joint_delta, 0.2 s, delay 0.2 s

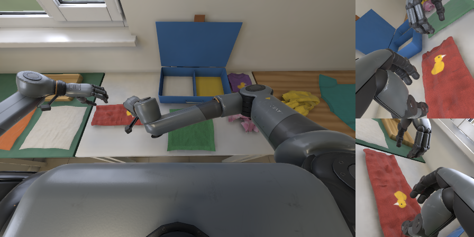R joints 61 21 -89 112 13 -64 73, 399 206 120, 12 12 -99, 69 71 17, 45, tips 16 16 123, 26 77 125, 6 78 125, -15 77 121. L joints -2 79 -16 82 -48 65 79, 467 402 122, 13 -14 -98, -29 94 -18, 46, tips 17 -16 123, 26 -78 125, 6 -78 125, -15 -78 121. Torso joints 671. Base. Head 0 63. Camera 113 0 625, 45 0 -89, 0 -100 0

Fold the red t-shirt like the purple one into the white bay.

R501500501501501499500499t500500500i500500500m500500500r500500499 L651407436446327590564499t500500500i500500500m500500500r500500500 B500500500
